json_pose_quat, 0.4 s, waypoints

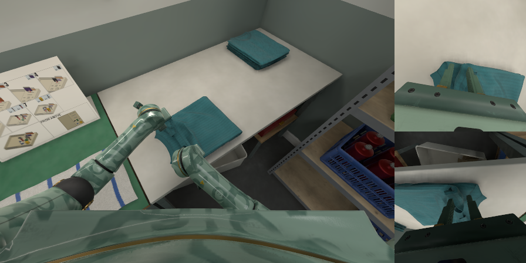R 350 36 858, 41 6 -91, -62 75 -23, 30. L 529 169 856, 52 8 -85, 55 -79 26, 30. Base. Head 0 58. Camera 106 0 1454, 53 0 -85, 0 -100 0
{"right": {"position": [0.350, 0.036, 0.858], "rotation": [0.207, -0.348, 0.913, -0.046], "gripper": 0.030}, "left": {"position": [0.529, 0.169, 0.856], "rotation": [0.051, 0.908, 0.317, 0.270], "gripper": 0.030}, "base": [0.000, 0.000, 0.000], "head": [0.001, 1.013]}

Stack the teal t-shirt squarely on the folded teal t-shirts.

{"right": {"position": [0.362, 0.019, 0.874], "rotation": [0.186, -0.294, 0.936, 0.048]}, "left": {"position": [0.542, 0.150, 0.873], "rotation": [-0.066, 0.926, 0.289, 0.232]}}
